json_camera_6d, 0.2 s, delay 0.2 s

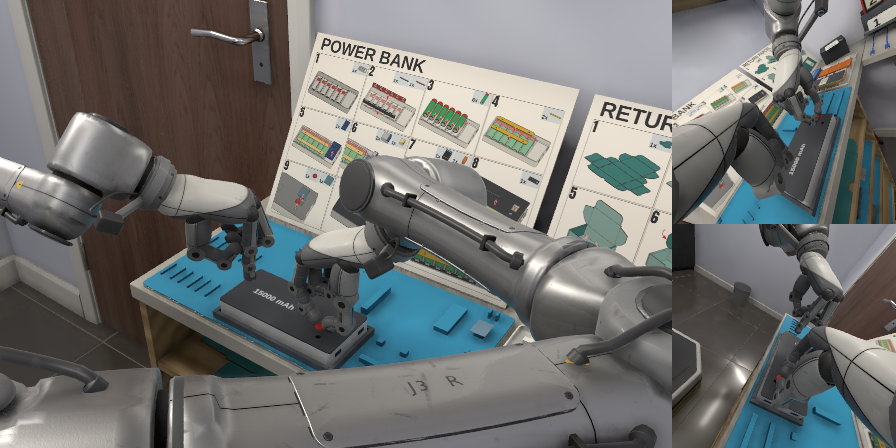R -15 118 843, -11 87 49, -78 -38 50, 0, tips 18 42 123, 20 61 125, 7 48 70, -11 45 62. L -109 58 884, 26 79 55, -95 31 1, 0, tips 22 -48 87, 19 -49 134, 6 -47 80, -11 -44 71. Base. Camera 604, 0 -85 -53
{"right": {"position": [-0.015, 0.118, 0.843], "rotation": [-0.617, 0.325, -0.716, -0.780, -0.375, 0.502], "gripper": 0.000, "thumb": [0.018, 0.042, 0.123], "index": [0.020, 0.061, 0.125], "middle": [0.007, 0.048, 0.070], "ring": [-0.011, 0.045, 0.062]}, "left": {"position": [-0.109, 0.058, 0.884], "rotation": [0.162, 0.524, -0.836, -0.951, 0.309, 0.009], "gripper": 0.000, "thumb": [0.022, -0.048, 0.087], "index": [0.019, -0.049, 0.134], "middle": [0.006, -0.047, 0.080], "ring": [-0.011, -0.044, 0.071]}, "base": [0.000, 0.000, 0.000]}

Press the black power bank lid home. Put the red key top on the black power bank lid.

{"right": {"position": [-0.021, 0.126, 0.846], "rotation": [-0.616, 0.325, -0.718, -0.780, -0.379, 0.498], "gripper": 0.000, "thumb": [0.018, 0.049, 0.121], "index": [0.021, 0.053, 0.121], "middle": [0.007, 0.047, 0.070], "ring": [-0.011, 0.045, 0.062]}, "left": {"position": [-0.109, 0.059, 0.884], "rotation": [0.162, 0.524, -0.836, -0.951, 0.309, 0.009], "gripper": 0.000, "thumb": [0.022, -0.048, 0.087], "index": [0.018, -0.052, 0.134], "middle": [0.007, -0.047, 0.081], "ring": [-0.011, -0.044, 0.071]}, "base": [0.000, 0.000, 0.000]}
